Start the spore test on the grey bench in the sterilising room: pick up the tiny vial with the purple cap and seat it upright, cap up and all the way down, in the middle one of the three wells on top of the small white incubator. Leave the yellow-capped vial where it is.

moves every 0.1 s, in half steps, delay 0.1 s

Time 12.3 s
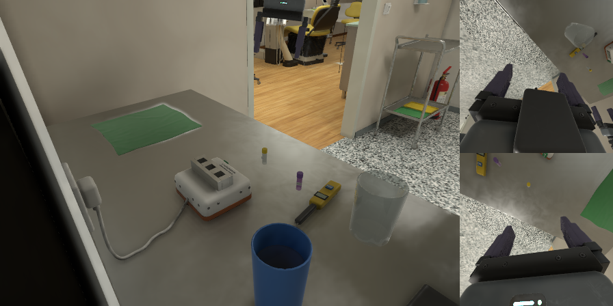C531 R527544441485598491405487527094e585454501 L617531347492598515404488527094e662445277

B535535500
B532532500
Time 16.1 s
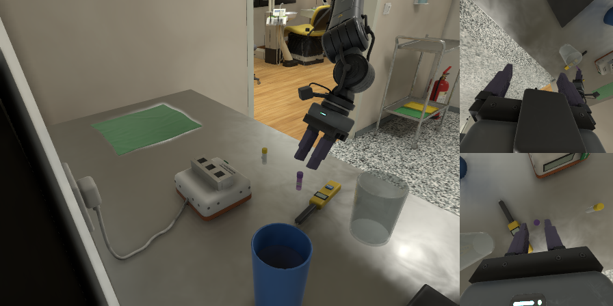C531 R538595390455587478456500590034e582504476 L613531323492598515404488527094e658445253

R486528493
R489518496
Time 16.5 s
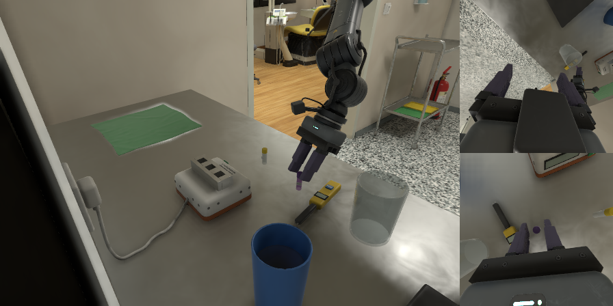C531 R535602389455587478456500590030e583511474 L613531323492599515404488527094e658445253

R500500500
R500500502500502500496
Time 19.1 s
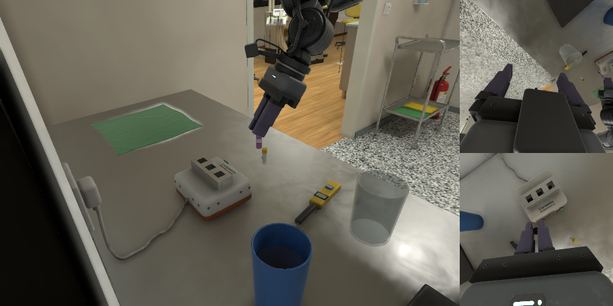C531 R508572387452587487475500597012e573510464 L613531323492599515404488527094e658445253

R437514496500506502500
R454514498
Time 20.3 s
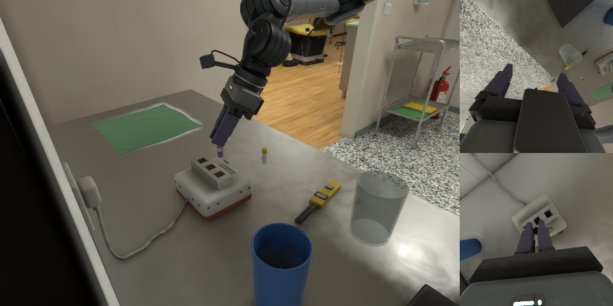C531 R488575386451587490480500598012e568515452 L613531323492598515404488527094e658445253

R477518497
R485526499
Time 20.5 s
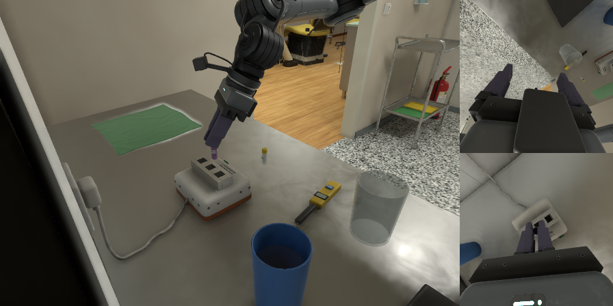C531 R485576385451587490480500598012e567515450 L613531323492598515404488527094e658445253

R494530499
R500532500
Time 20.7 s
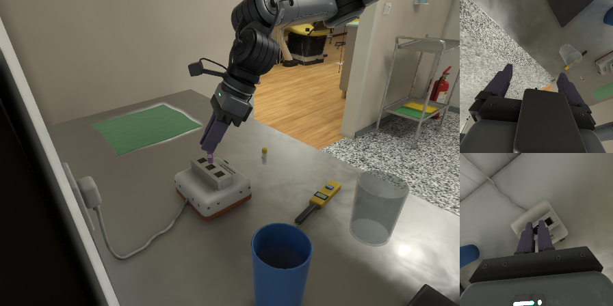C531 R483580385451587490480500598012e567517448 L613531323492598515404488527094e658445253

R500530500
R500524500
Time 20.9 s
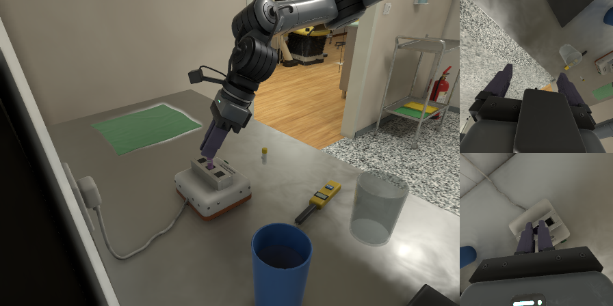C531 R483583385451587490480500598012e567517448 L613531323492598515404488527094e658445253

R500518500
R500514500
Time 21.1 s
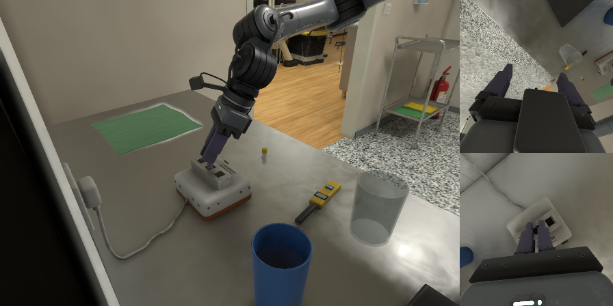C531 R483586385451587490480500598012e568518448 L613531323492598515404488527094e658445253

R500510500
hold
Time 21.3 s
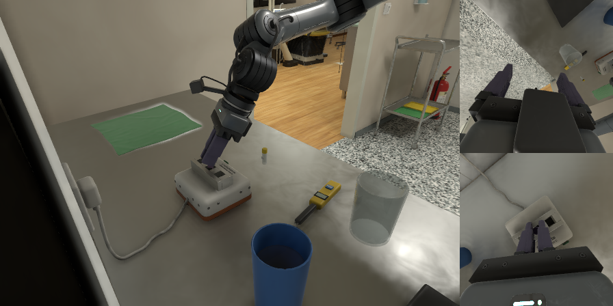C531 R483587385451587490480500598012e568519448 L613531323492598515404488527094e658445253

hold
R500502500500500500519
hold
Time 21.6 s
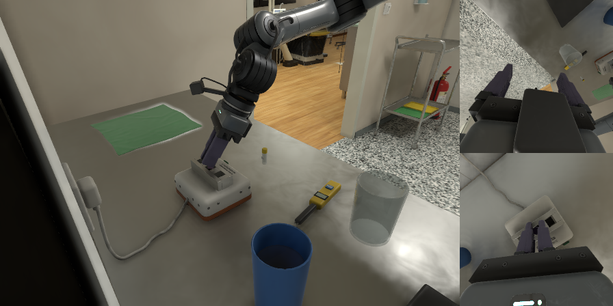C531 R483588385451587490480500598012e568519448 L613531323492598515404488527094e658445253

hold
hold
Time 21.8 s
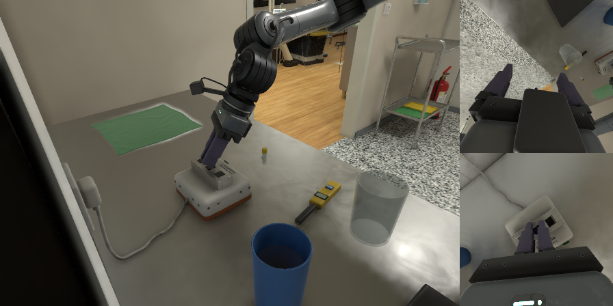C531 R483588385451587490480500598021e568519448 L613531323492598515404488527094e658445253

hold
R500500500
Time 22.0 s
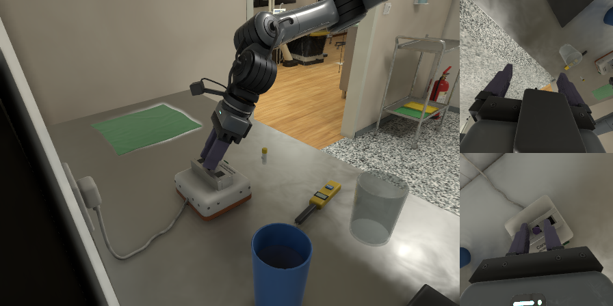C531 R483588385451587490480500598031e568519448 L613531323492598515404488527094e658445253

R502494500500500500511
R506480501
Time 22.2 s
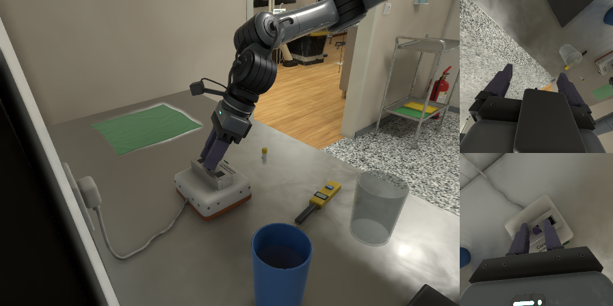C531 R483588385451587490480500598031e568519448 L613531323492598515404488527094e658445253

R511462504500500500513
R517448504
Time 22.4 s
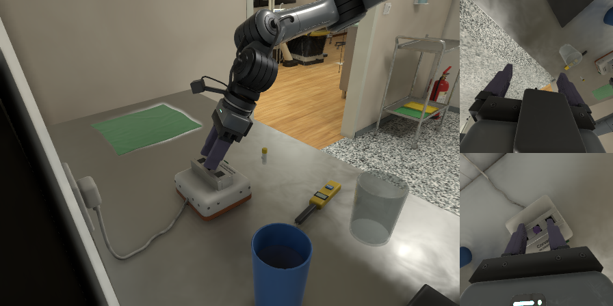C531 R484585385451587490480500598049e568517449 L613531323492598515404488527094e658445253

R528436506500500500513
R539426507
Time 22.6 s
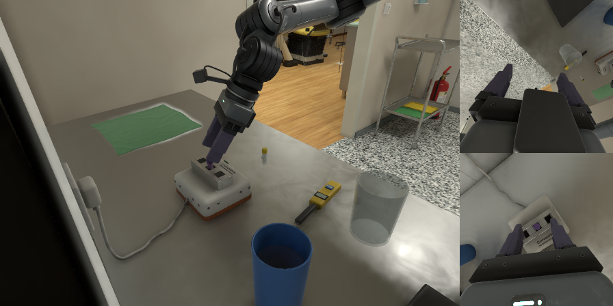C531 R485580386451586490480500598055e568516451 L613531323492598515404488527094e658445253

R541428509500500500513
R539440509
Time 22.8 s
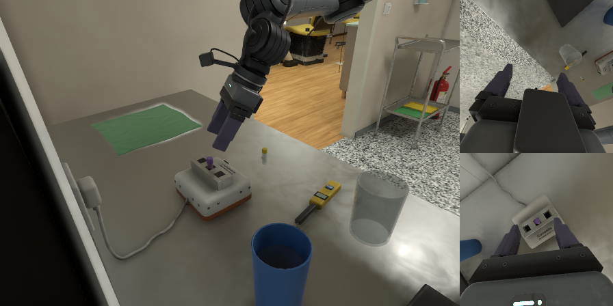C531 R490572386450586490480500598068e568513454 L613531323492598515404488527094e658445253

R534454506500500498513
R526468504e496476511
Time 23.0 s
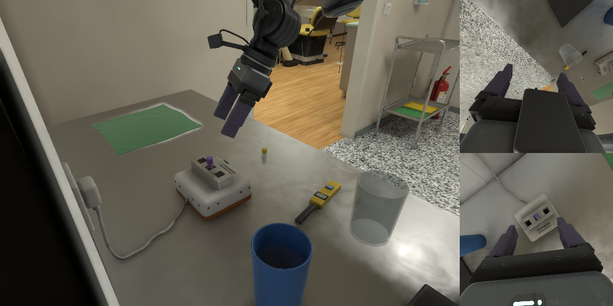C531 R494565387450586490480500598081e568510457 L613531323492598515404488527094e658445253

R515482503e496480507
Re499492502
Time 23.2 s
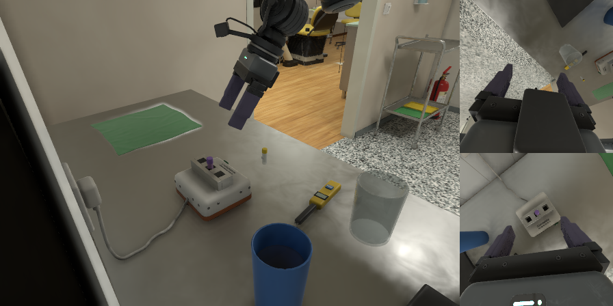C531 R497561388451586490480500598094e568508458 L613531323492598515404488527094e658445253

hold
hold
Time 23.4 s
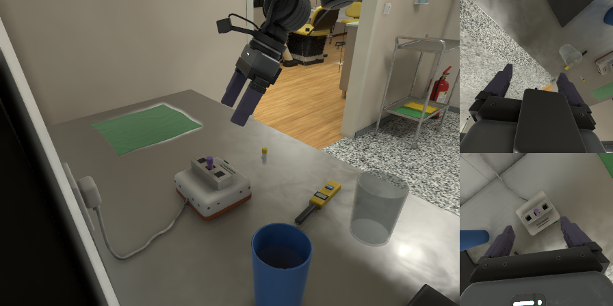C531 R498560388451586490480500598094e568507459 L613531323492598515404488527094e658445253

hold
hold
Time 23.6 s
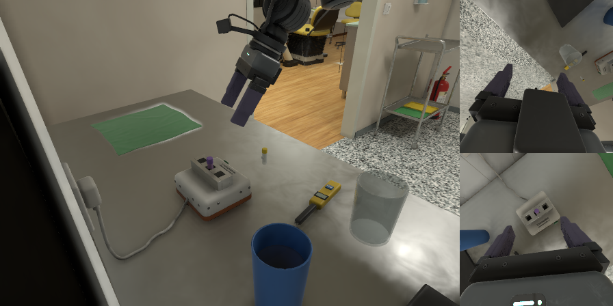C531 R497560388451586490480500598094e568507459 L613531323492598515404488527094e658445253

hold
hold
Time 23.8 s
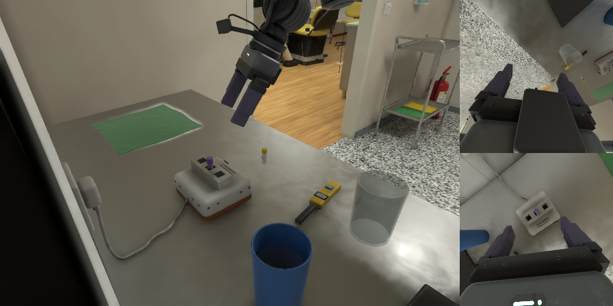C531 R498560388451586490480500598094e568507459 L613531323492598515404488527094e658445253

hold
hold
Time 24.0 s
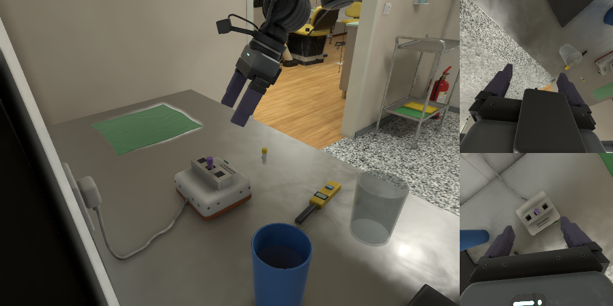C531 R498560388451586490480500598094e568507459 L613531323492598515404488527094e658445253

hold
hold
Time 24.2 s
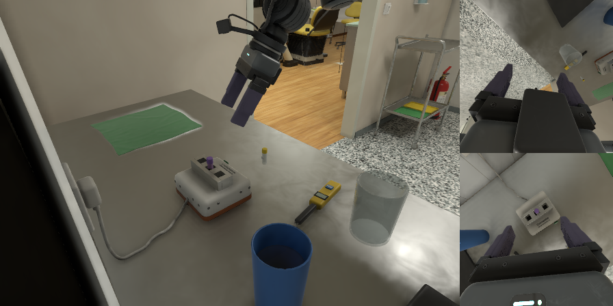C531 R498560388451586490480500598094e568507459 L613531323492598515404488527094e658445253

done
